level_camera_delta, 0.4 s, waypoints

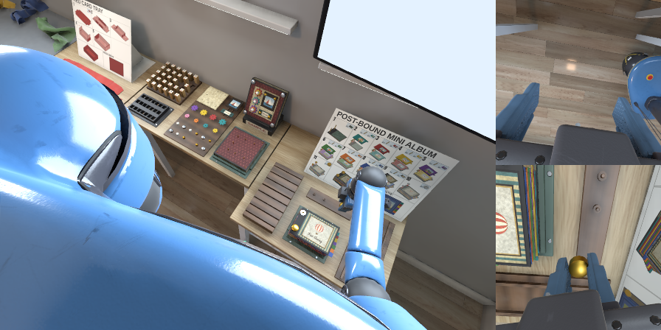R 348 840 286, 0 100 0, 28 0 96, 24. L -466 738 502, 0 100 0, 84 0 -54, 94. Base. Camera 938, 0 88 47, 100 0 0

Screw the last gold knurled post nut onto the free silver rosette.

R419495486500444500476 L500500500 B500500500
